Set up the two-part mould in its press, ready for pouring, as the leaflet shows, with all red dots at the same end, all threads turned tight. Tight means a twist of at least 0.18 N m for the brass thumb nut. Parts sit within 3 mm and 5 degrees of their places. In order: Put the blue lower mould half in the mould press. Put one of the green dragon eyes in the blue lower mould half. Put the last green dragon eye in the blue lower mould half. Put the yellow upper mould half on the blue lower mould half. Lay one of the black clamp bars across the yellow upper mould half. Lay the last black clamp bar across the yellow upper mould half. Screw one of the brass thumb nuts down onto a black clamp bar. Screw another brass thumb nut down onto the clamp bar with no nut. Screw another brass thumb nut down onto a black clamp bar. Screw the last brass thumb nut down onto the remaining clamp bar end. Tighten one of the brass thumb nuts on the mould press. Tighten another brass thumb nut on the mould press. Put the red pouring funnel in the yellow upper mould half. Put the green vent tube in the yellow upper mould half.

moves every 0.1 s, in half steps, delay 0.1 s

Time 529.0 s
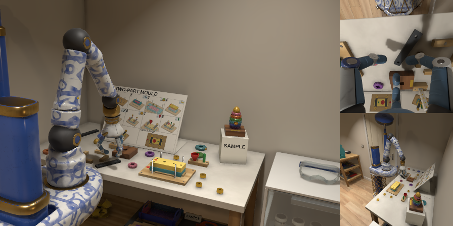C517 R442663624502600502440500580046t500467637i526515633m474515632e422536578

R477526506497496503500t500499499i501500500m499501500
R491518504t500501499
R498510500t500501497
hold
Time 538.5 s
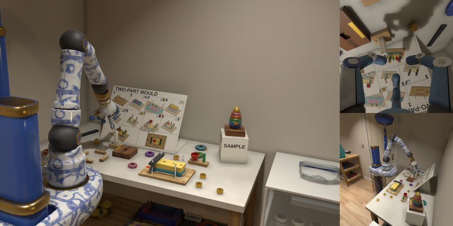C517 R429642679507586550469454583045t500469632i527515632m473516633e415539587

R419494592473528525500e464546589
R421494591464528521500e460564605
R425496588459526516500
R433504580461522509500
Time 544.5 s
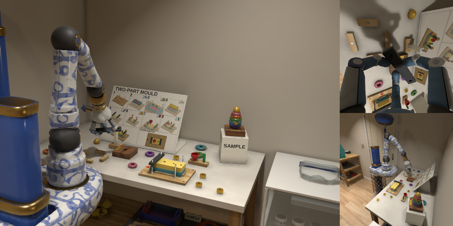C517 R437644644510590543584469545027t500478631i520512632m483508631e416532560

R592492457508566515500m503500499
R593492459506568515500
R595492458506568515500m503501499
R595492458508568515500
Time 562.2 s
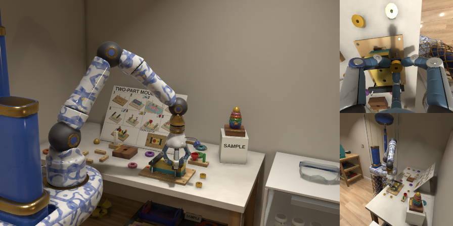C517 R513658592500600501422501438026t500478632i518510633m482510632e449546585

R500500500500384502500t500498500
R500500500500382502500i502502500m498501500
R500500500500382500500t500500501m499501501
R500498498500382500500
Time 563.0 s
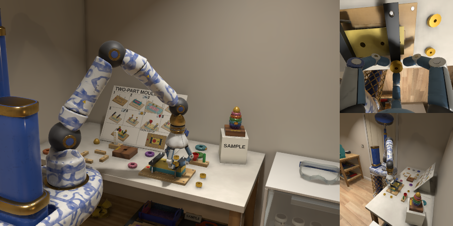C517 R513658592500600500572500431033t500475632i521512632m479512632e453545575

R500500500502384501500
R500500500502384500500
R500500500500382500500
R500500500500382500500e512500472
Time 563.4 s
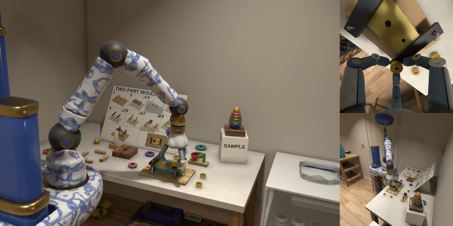C517 R513658592500600501600500510033t500475632i521512632m479512632e454544570

R500500500500382502500
R500498500500382502500
R500498500500382500500
R500500500502382500500
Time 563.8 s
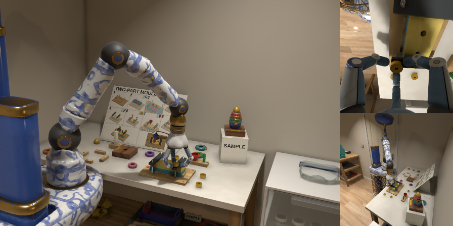C517 R513658592499600500557500582033t500475632i521512632m479512632e456544564

R500500500500382500500
R500500500500382500500
R500500500500382500500
R500500500500382500500
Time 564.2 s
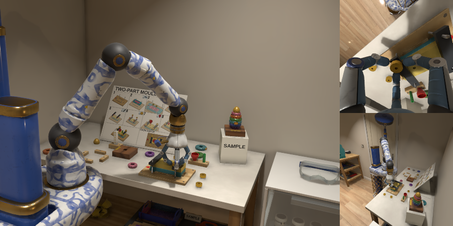C517 R513658592500600500475500597033t500475632i521512632m479512632e458545560

R500500500500382500500
R500498500500382500500e512508466
R500498500500382500500
R500500500500384502500
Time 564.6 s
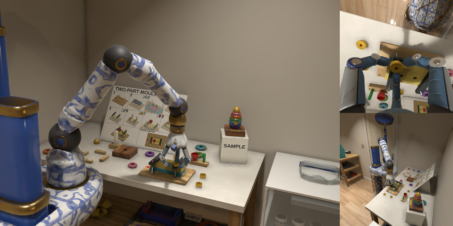C517 R513657592500600500406500533033t500475632i521512632m479512632e461547553

R500500500500382502500
R500500500502390500500
R500500500502430500500
hold
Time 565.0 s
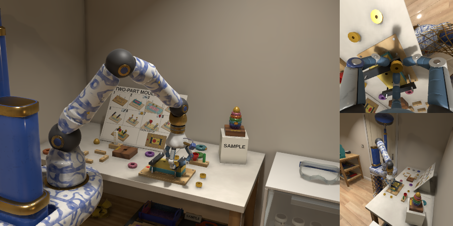C517 R513657592500600501406500465033t500475632i521512632m479512632e463549548

R500500500500496500500
hold
hold
R498500500500502500500t500503500i498499500m502499500
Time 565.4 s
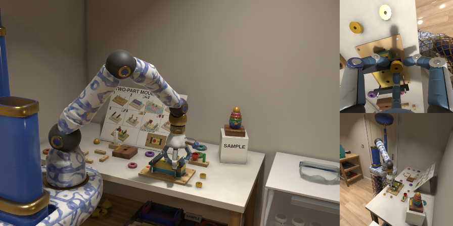C517 R513657592500600501408500461033t500475632i521512632m479512632e463549548

R498500500500504500500t500505500i496498500m504498500
R500500500500508500500t500505500i496498500m504498500
R500500500500518500500t500499500i499500500m500499500
R500500500500556500500t500501499i497499498m502498498
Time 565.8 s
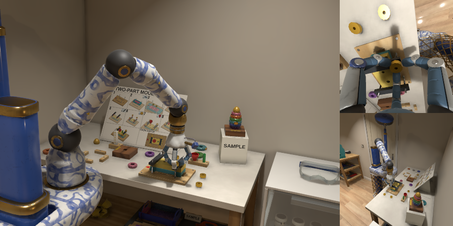C517 R513658592500600501406500467025t500479632i518510632m482511632e463548548

R500500500498596500500t500506497i492495495m508495495
R500500500498616500500t500510495i488493492m512493492
R500498500500622500500m511493493
R500498500500622498500
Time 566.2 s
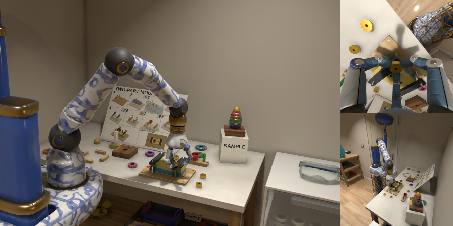C517 R513658592500600500405500532021t500481632i516509631m484510631e460546554

R500498500500622500500t500507496i490495494m509493494
R500498500500622500500i490496494
R500498500500622500500t500506496i491496495m508494495
R500498500498622500500m507494495
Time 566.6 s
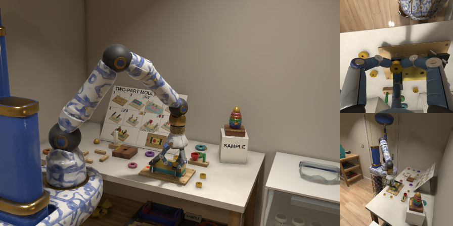C517 R513658592500600500466500594021t500481632i516509631m484510631e458545561

R500498500498622500500t500505497i492497496e493498520
R500498500500622500500m507494496
R500498500500622500500m506494496
R498500500500622500500t500505497
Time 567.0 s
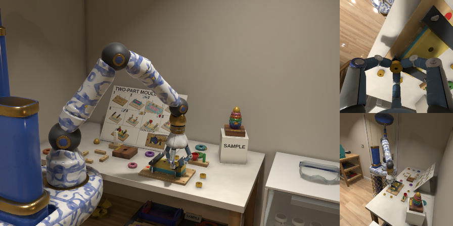C517 R513658592500600500552500586021t500481632i516509631m484510631e456545565

R500500500500622500500m506495496
R500498498500622500500i493497496
R498498500498622500500
R498500500498622500500t500504497
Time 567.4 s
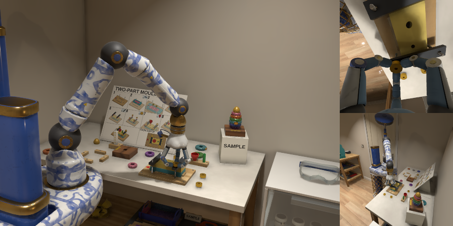C517 R513658592499600501599501513021t500481632i516509631m484510631e454545571

R500500500500622498500i493498496
R498498500500622498500
R498498500500622500500
R498500500500620500500e494502518
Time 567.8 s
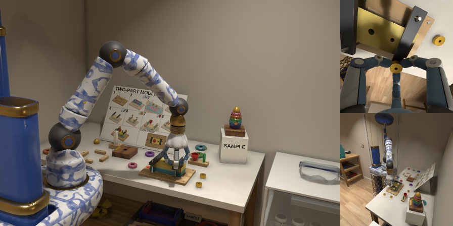C517 R513658592499600501572501431022t500481631i516510631m484510631e452545576

R498500500500620500500t500505498i493497496m507494496
R500498500498622500500
R500498500498622500500i492497496
R498500500498622499500m506494495
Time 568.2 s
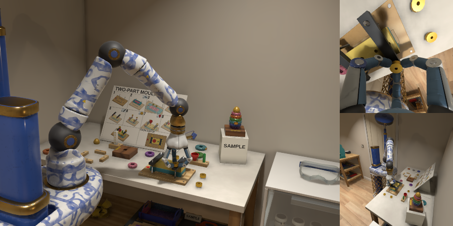C517 R513658592499600501492501400021t500481632i516509631m484510632e451546581

R498500500500622498500i493497496
R498498500500622498500t500504497
R500498500498612500500i493498496m505495496
R500498500498572500500
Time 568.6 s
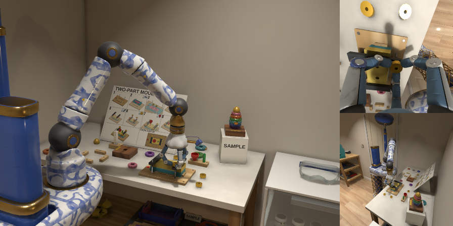C517 R513658592500600501418500443022t500480632i516509631m484509631e448547587

R500498500500528500500
hold
hold
Ri493497496m507495496
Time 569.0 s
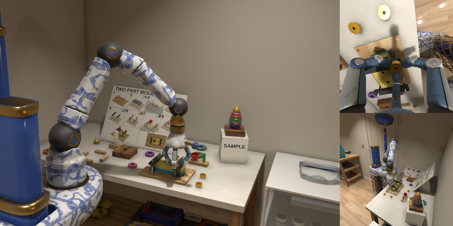C517 R513658592499600501408499462022t500480632i516510631m483509632e448548588

hold
hold
R500496500
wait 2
R500498500500498500500t500504498i495498497m505496496
R500498500500492500500t500501499i498499499m502499499
R500496500500472500500t500499500i501500500m499500500e503494485
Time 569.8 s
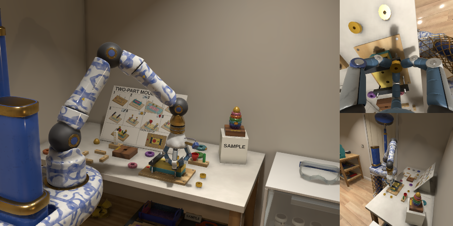C517 R513658592499600501409499460022t500480632i516510632m483509632e448547588

R500498500500448500500t500499500i501501500m499501500
R500498500500418500500t500498500i501501500m499501500
R500500500500394500500t500498500i502501500m498501500
R500500500500384500500t500497500i503501500m497502500
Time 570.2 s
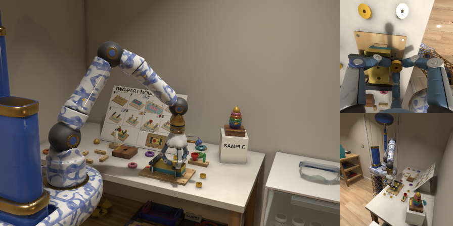C517 R513658592499600501444500417027t500478632i518511632m481510632e449546584

R500500500500382500500m498501500
R500500500500382502500m498501500
R500500500502384501500i502501500m499501500
R500500500502382501500
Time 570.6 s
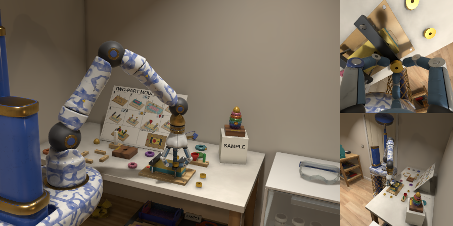C517 R513658592499600501536501407032t500476632i521512632m479512632e451545578

R500500500500382500500t500499501
R500500500500382500500
R500500500500382500500
R500498500500382502500
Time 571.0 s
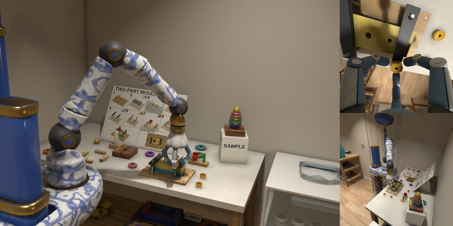C517 R513658592500600500594500467033t500475633i521513632m479512632e453544573

R500498500500384502500
R500500500502382500500
R500500500502382500500
R500500500500382500500e511500470
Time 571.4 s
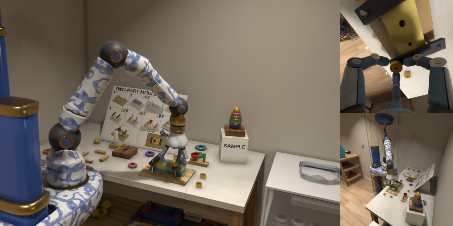C517 R513658592500600501591500541033t500475633i522513632m479512632e454544569

R500500500500384500500
R500500498500382502500
R500498500500382502500
R500500500500382500500
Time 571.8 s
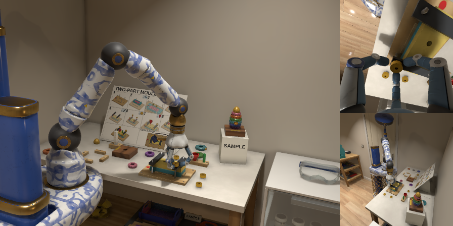C517 R513658592499600500529500596033t500475633i522513632m479512632e457545563

R500500500500382500500
R500500500500382500500
R500500500500384500500
R500500500500384500500
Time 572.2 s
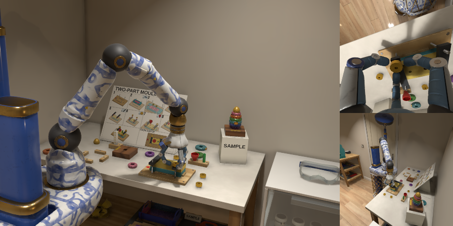C517 R513658592500600500446500584033t500475633i522513632m479512632e459545558

R500498500500382500500
R500500498500382500500
R498500499500382500500e514510464
R500500500500382500500
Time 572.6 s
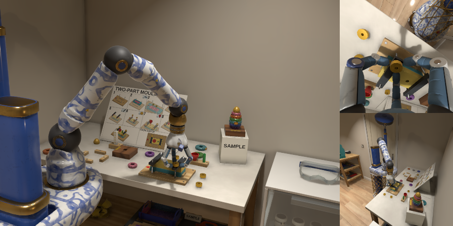C517 R513658592500600500401500514033t500475633i522513632m479512632e461547552

R500498500500390502500
R500500500500430502500
R500500500502474500500
hold
